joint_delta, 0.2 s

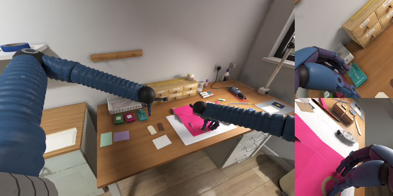R joints 84 22 -104 88 -131 95 -55, 793 -68 20, 3 -4 -100, 60 -80 5, 39, tips 15 13 144, 23 67 143, 6 67 142, -11 68 138. L joints 110 57 -121 130 -136 86 -59, 627 306 179, 16 0 -99, -77 -63 -13, 60, tips 15 -4 143, 23 -79 142, 6 -79 142, -10 -79 138. Torso joints 356. Camera 95 42 680, 74 37 -57, 44 -90 -2

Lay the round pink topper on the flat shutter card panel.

R505502503504505503498501t500500500i500500500m500500500r500500500 L500500500500500500500501t500500500i500500500m500500500r500500500
